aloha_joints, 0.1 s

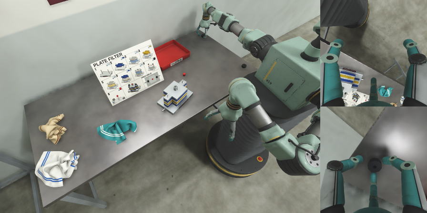R joints -13 85 -148 11 42 98 28, -22 -859 19, 0 0 -100, 94 35 0, 50, tips 0 -37 146, 27 16 145, -27 15 146. L joints 94 21 -73 104 -132 137 111, 443 55 211, 0 0 -100, 22 98 0, 142, tips 0 82 147, 71 -41 147, -71 -41 147. Torso joints 352. Base. Camera 836 307 913, -18 -54 -82, -92 38 -5
[1.648, 0.362, -1.271, 1.820, -2.311, 2.383, 1.944, 1.00, 0.000, 0.082, 0.147, 0.071, -0.041, 0.147, -0.071, -0.041, 0.147, -0.228, 1.490, -2.575, 0.199, 0.734, 1.708, 0.487, 0.35, 0.000, -0.037, 0.146, 0.027, 0.016, 0.145, -0.027, 0.015, 0.146, 0.352, 0.000, 0.000, 0.000]

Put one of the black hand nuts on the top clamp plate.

[1.648, 0.362, -1.271, 1.819, -2.311, 2.383, 1.944, 1.00, 0.000, 0.082, 0.147, 0.071, -0.041, 0.147, -0.071, -0.041, 0.147, -0.213, 1.489, -2.573, 0.203, 0.725, 1.696, 0.491, 0.38, 0.000, -0.036, 0.147, 0.031, 0.018, 0.147, -0.031, 0.018, 0.147, 0.352, 0.000, 0.000, 0.000]
